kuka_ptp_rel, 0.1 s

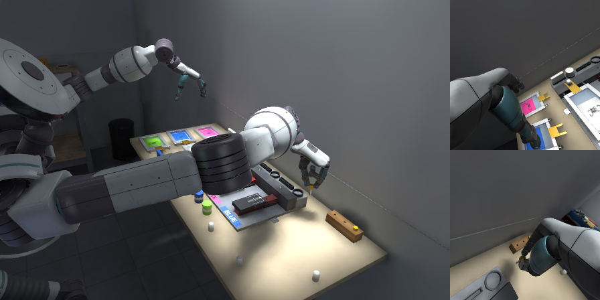R joints 144 30 -116 72 72 -86 101, 957 -294 1002, 4 -3 -100, 49 -87 5, 3, tips 21 41 153, 24 71 156, 9 56 78. L joints 126 63 -68 91 74 -81 27, 823 433 1124, 0 0 -100, -100 0 0, 119, tips 22 14 152, 30 -130 154, 6 -130 154. Torso joints 336. Base. Camera 189 -933 1616, 47 75 -46, 86 -51 4

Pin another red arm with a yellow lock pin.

R: PTP_REL {A1 0.27, A2 -1.40, A3 0.47, A4 0.55, A5 1.36, A6 -2.63, A7 3.12}
R: GRIP(0.0)
L: PTP_REL {A1 -0.09, A2 0.02, A3 -0.03, A4 0.05, A5 -0.03, A6 0.07, A7 0.04}
SET_torso({t1 0.9})
